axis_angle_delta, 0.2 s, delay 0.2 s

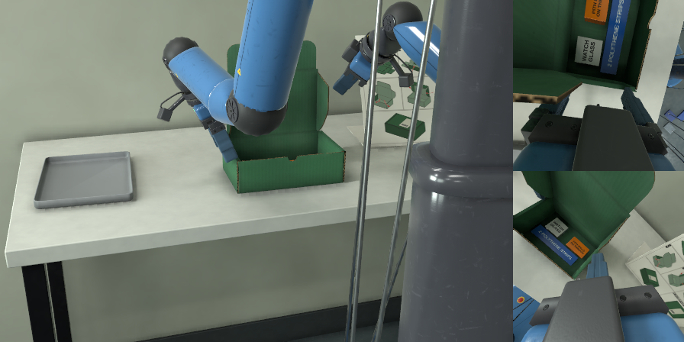R 528 91 208, 58 42 -70, 81 -41 42, 0. L 485 346 83, 10 -37 -92, -97 -25 0, 93. Base. Camera -817 270 537, 93 1 -36, 0 -100 0

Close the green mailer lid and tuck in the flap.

right position: 5.4 0.0 3.1; rotation: -0.83 0.10 0.55 28.3; gripper: 5.9
left position: 0.0 0.0 -1.1; rotation: 0.80 0.51 0.32 0.9; gripper: 9.4
base: 0.0 0.0 0.0
